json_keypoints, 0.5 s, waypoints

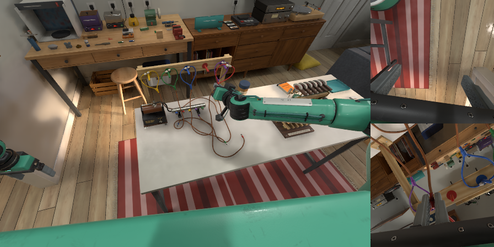R 692 -214 227, 95 13 -28, -2 94 34, 10. L 406 561 76, 0 0 -100, 0 100 0, 110. Base. Head -6 52. Camera 129 -7 690, 61 -6 -79, -10 -99 0
{"right": {"points": [577.6, -229.0, 261.2, 692.2, -227.9, 222.5, 691.4, -200.0, 232.4]}, "left": {"points": [406.5, 561.4, 195.9, 406.3, 626.2, 75.8, 406.2, 496.2, 76.0]}, "base": [0.0, 0.0, 0.000], "head": [-0.100, 0.906]}

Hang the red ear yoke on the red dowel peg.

{"right": {"points": [635.6, -197.2, 176.6, 754.9, -185.4, 187.3, 751.2, -165.9, 189.0]}, "left": {"points": [406.6, 561.7, 195.5, 406.5, 626.6, 75.4, 406.5, 496.6, 75.6]}, "base": [-0.1, 0.0, 0.000], "head": [-0.098, 0.908]}
